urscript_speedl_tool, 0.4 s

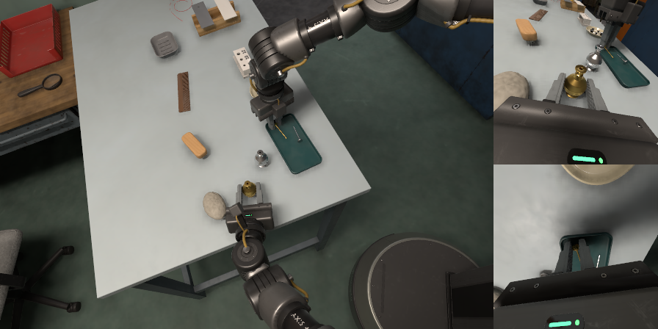R -12 726 510, 3 100 -4, 85 0 52, 14. L -89 719 300, -6 34 94, 100 0 6, 38. Camera 1596, -12 88 46, 99 13 0

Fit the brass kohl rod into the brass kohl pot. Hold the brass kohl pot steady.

speedl(in_tool([-0.015, -0.015, -0.110, 0.00, 0.00, 0.00]), a=5) # right
rq_move(232) # right
speedl(in_tool([0.000, 0.000, 0.000, 0.00, 0.00, 0.00]), a=5) # left
rq_move(180) # left
